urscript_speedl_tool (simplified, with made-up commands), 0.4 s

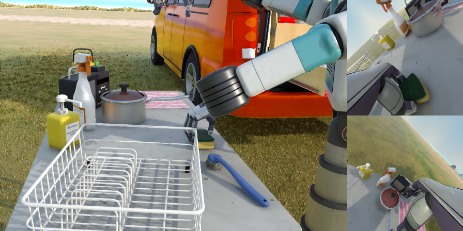R -6 30 1215, 0 100 0, -96 0 30, 93, tips 15 -10 122, 21 103 119, 4 105 123, -13 105 119, -28 101 98. L 96 414 1058, 0 100 0, 99 0 11, 43, tips 18 -14 123, 21 -73 123, 4 -71 123, -13 -67 120, -28 -67 108. Camera 445, 1 31 95, 100 -4 0

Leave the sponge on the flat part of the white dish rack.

right: speedl(in_tool([0.000, 0.000, 0.000, 0.00, 0.00, 0.00]), a=5)
right: rq_move(0)
right: set_thumb([0.000, 0.000, 0.000])
right: set_index([0.000, 0.000, 0.000])
right: set_middle([0.000, 0.000, 0.000])
right: set_ring([0.000, 0.000, 0.000])
right: set_little([0.000, 0.000, 0.000])
left: speedl(in_tool([-0.089, -0.038, -0.160, 0.00, 0.00, 0.06]), a=5)
left: rq_move(177)
left: set_thumb([0.000, 0.000, 0.000])
left: set_index([0.000, 0.000, 0.000])
left: set_middle([0.000, 0.000, 0.000])
left: set_ring([0.000, 0.000, 0.000])
left: set_little([0.000, 0.000, 0.000])
